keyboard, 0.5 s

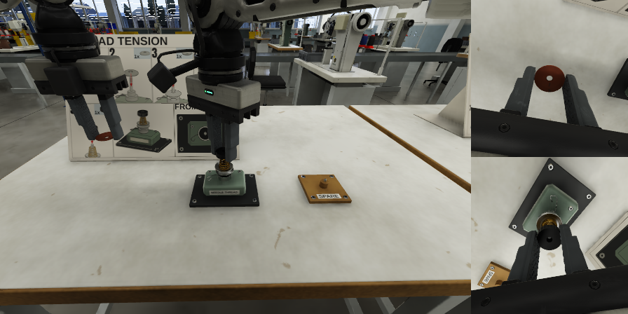R -21 182 296, 0 100 0, -75 0 66, 25. L -235 157 318, 0 100 0, 100 0 2, 34. Base. Head 11 33. Camera 279, 0 55 83, 100 0 0

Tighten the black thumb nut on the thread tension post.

R> e59 x25 L> x5
